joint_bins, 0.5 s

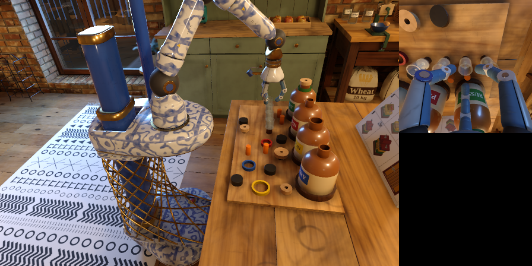R joints -38 25 -17 108 10 47 -42, 473 181 109, 0 1 -100, 53 85 1, 42, tips 0 -29 147, 25 15 146, -25 14 147. Torso joints 523. Base. Camera 399 -843 657, -19 79 -58, 98 19 -8

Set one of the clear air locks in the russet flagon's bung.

129 130 129 129 129 125 127 76 128 128 128 128 128 128 128 128 128 128 128 128 128
